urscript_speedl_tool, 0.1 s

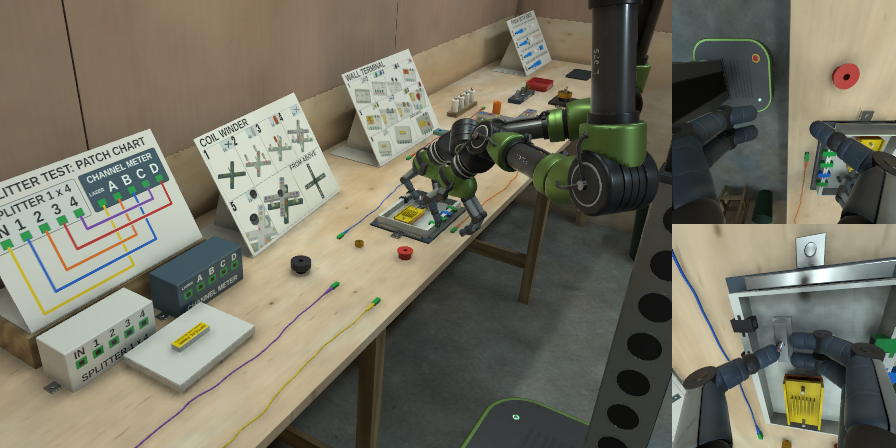R 236 763 1556, -15 98 12, 82 19 -55, 9, tips 0 -13 129, 12 13 131, -12 13 131. L 273 692 1279, 0 100 0, -77 0 63, 52, tips 0 35 132, 12 -34 133, -12 -34 133. Base. Camera 785, 1 47 88, 100 -2 0

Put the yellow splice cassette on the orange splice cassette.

speedl(in_tool([0.000, 0.000, 0.000, 0.00, 0.00, 0.00]), a=5) # right
rq_move(227) # right
set_thumb([0.000, -0.010, 0.000]) # right
set_index([0.000, 0.000, 0.000]) # right
set_middle([0.000, 0.000, 0.000]) # right
speedl(in_tool([0.000, 0.000, 0.000, 0.00, 0.00, 0.00]), a=5) # left
rq_move(150) # left
set_thumb([0.000, 0.000, 0.000]) # left
set_index([0.000, 0.000, 0.000]) # left
set_middle([0.000, 0.000, 0.000]) # left
set_base([0.000, 0.000, 0.00])
